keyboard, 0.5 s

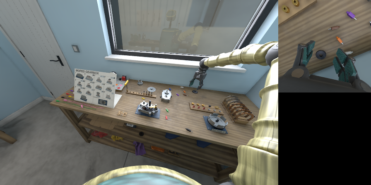R 553 520 760, -1 100 0, -53 -1 85, 68. Base. Camera 619, 0 62 78, 100 0 0

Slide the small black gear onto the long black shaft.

> d30 f40 w14 q3
